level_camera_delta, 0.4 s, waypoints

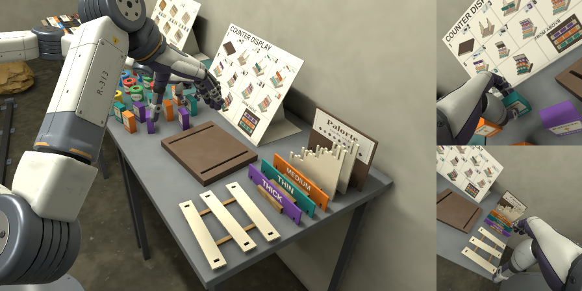R -67 327 567, 0 100 0, 86 0 52, 96, tips 15 -12 123, 21 106 124, 4 106 125, -13 107 122, -28 104 102. L -99 605 1107, 20 97 10, -84 23 -50, 31, tips 15 -24 124, 24 -70 125, 6 -70 125, -10 -42 57, -22 -41 51. Base. Camera 664, 0 59 81, 100 0 0

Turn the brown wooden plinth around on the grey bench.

R500500500 L500481499500500500501t500500500i500499500m500499500r500502509l501504506
